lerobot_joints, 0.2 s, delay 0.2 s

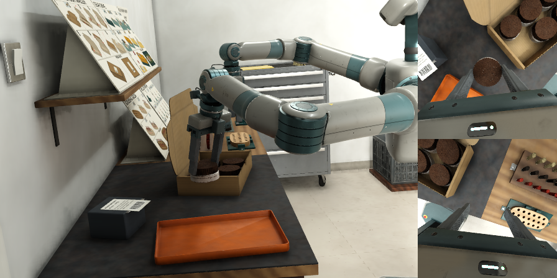R joints 112 39 -104 82 107 -93 17, 677 -282 169, -1 0 -100, 42 -91 0, 100. L joints 92 49 -77 99 88 -89 18, 676 274 131, 24 -14 -96, -53 -85 -1, 78. Torso joints 527. Base. Camera 333 1547 519, 24 -94 -23, -97 -23 -8
{"right_j1.pos": 111.8, "right_j2.pos": 38.7, "right_j3.pos": -103.8, "right_j4.pos": 82.2, "right_j5.pos": 106.8, "right_j6.pos": -92.5, "right_j7.pos": 16.6, "right_grip.pos": 78, "left_j1.pos": 91.6, "left_j2.pos": 48.7, "left_j3.pos": -76.7, "left_j4.pos": 98.5, "left_j5.pos": 87.8, "left_j6.pos": -88.9, "left_j7.pos": 17.5, "left_grip.pos": 61, "t1.pos": 527.3, "forward.pos": 0.0, "left.pos": 0.0, "turn_left.pos": 0.0}

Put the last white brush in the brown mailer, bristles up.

{"right_j1.pos": 112.1, "right_j2.pos": 38.6, "right_j3.pos": -103.7, "right_j4.pos": 81.8, "right_j5.pos": 107.1, "right_j6.pos": -93.0, "right_j7.pos": 16.5, "right_grip.pos": 78, "left_j1.pos": 93.2, "left_j2.pos": 38.7, "left_j3.pos": -77.9, "left_j4.pos": 101.8, "left_j5.pos": 88.6, "left_j6.pos": -88.3, "left_j7.pos": 23.6, "left_grip.pos": 53, "t1.pos": 521.8, "forward.pos": 0.0, "left.pos": 0.0, "turn_left.pos": 0.0}
